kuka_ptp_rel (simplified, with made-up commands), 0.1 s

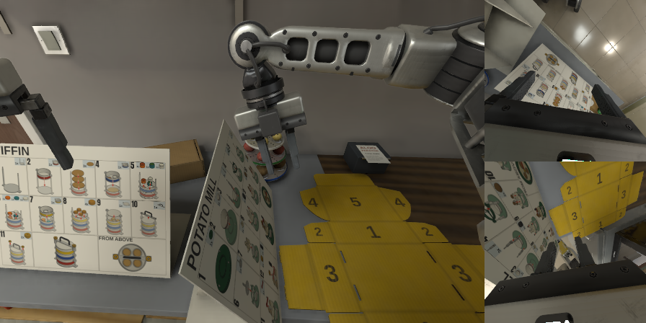R joints 110 46 -101 101 -69 111 85, 386 -246 274, -29 -20 -94, -45 -83 32, 37. L joints 122 34 -100 93 -63 97 -121, 434 138 353, 0 0 -100, 0 100 0, 110. Torso joints 451. Base. Head -25 36. Camera 119 -37 520, 73 -34 -59, -42 -91 0

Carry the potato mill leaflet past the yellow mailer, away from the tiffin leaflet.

R: PTP_REL {A1 3.46, A2 -4.87, A3 -3.81, A4 -2.99, A5 2.20, A6 -0.42, A7 -0.61}
L: PTP_REL {A1 0.06, A2 -0.06, A3 0.04, A4 -0.12, A5 0.06, A6 0.10, A7 -0.03}
SET_torso({t1 -0.8})
